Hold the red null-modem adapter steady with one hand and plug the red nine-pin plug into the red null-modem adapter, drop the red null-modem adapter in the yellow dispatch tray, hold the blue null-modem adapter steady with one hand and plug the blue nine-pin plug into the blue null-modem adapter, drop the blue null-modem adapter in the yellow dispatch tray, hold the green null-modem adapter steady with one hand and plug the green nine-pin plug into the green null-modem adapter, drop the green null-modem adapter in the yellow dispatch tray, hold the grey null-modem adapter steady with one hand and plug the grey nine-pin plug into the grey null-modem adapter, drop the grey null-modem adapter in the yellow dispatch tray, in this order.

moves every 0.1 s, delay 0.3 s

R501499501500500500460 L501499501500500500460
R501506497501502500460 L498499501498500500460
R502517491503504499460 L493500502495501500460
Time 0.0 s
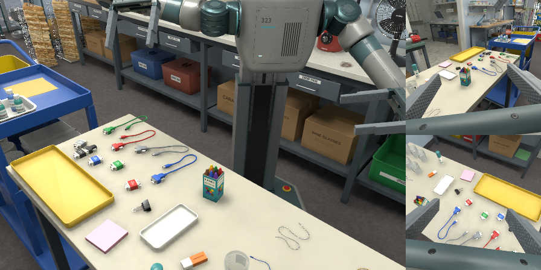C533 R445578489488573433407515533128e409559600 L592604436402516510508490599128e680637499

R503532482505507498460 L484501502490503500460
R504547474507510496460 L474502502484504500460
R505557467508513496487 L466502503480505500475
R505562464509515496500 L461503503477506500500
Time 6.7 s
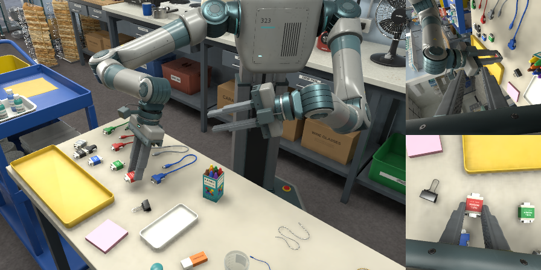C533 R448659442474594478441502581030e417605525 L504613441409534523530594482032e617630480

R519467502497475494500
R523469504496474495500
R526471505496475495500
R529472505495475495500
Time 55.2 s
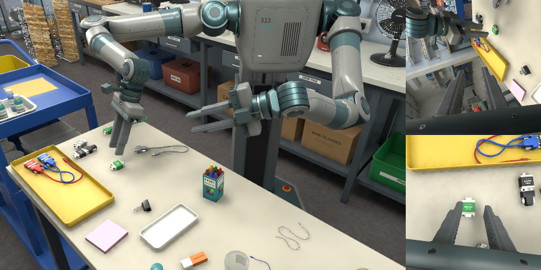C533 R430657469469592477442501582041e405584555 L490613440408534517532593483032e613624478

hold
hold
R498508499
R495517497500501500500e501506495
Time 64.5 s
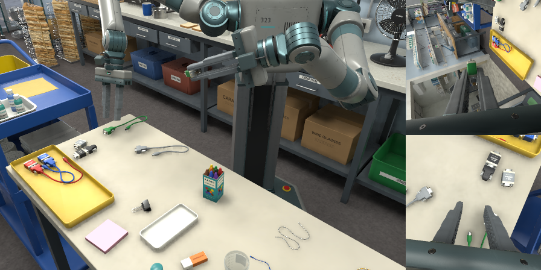C533 R416651511487593467413506549041e416535600 L491579443409534523531594483015e610602470

hold
hold
hold
hold
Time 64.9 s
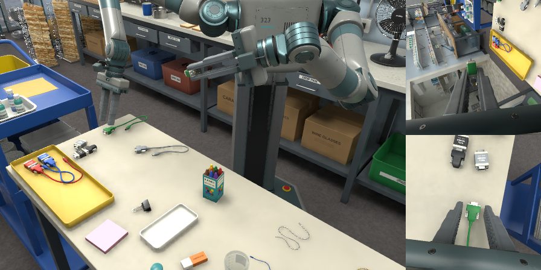C533 R408660519477593471424501565041e415541602 L491579443409534523531594483015e610602470

hold
R501508498500501500500 L501499501
R500517496
R500523496500502500500
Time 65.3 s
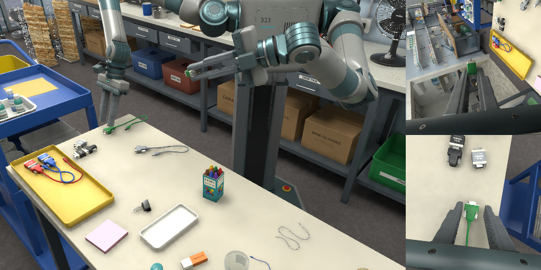C533 R408661520476593472425500566041e414542602 L491579443409534523531594483015e610602470

R500522497
R500515499
hold
hold
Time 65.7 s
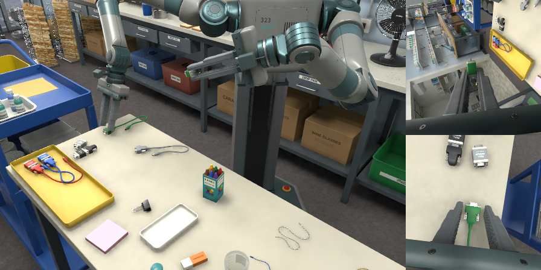C533 R408666518475593472425500567041e412545600 L491579443409534523531594483015e610602470

hold
hold
R501499501500500500460
hold
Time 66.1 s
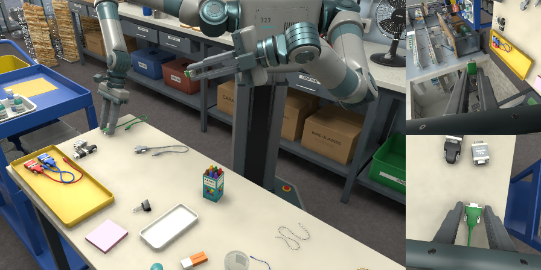C533 R408669518475593473426500567041e411548598 L491579443409534523531594483015e610602470

hold
hold
hold
hold
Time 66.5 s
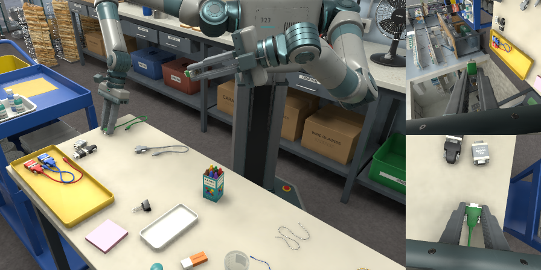C533 R408669518475593473426500567030e411548598 L491579443409534523531594483015e610602470

R502484501500496501500 L501499502502499500500
R502470501501491501500 L501499502505498499500
R502455501501485501500 L500499502510496498500
R503448501502480501500 L500499502514495497500
R503445500502476501500 L499499502518494496500
R503445500502474501500 L499500502520493495500
R502445499502473501500 L499500502521492495500
